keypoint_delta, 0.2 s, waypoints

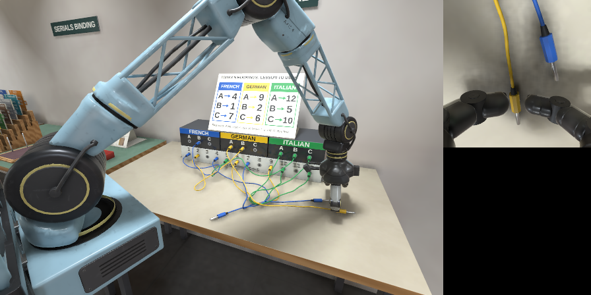R 388 472 646, 12 99 -3, 44 -3 90, 16, tips 0 -21 158, 30 125 157, 0 18 160, -30 125 157. Base. Camera 501, -1 36 93, 100 2 0

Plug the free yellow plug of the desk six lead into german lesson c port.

R498517498499501497503500505t500500500i500500500m500500500r500500499 B500500500
